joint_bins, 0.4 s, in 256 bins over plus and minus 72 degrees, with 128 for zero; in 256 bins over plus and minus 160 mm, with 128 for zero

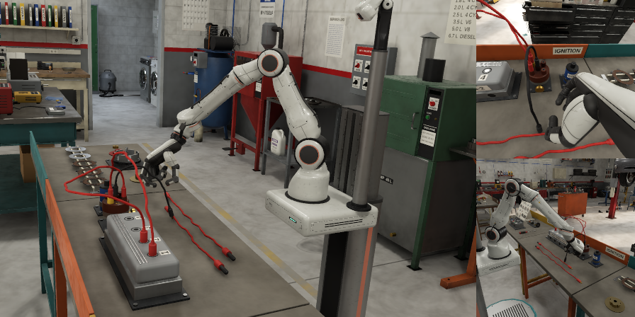R joints 44 23 110 -117 -45 144, 552 -264 995, 3 48 -88, 89 -41 -20, 17, tips 25 40 155, 24 94 157, 9 62 105, -14 57 94, -31 55 85. Torso joints 595. Base. Camera 1099 1468 1622, -43 -86 -26, -90 43 6

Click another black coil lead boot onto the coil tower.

125 129 140 133 143 116 31 128 128 128 128 128 128 128 128 128 128 128 128 128 128 128 128 128 128 128
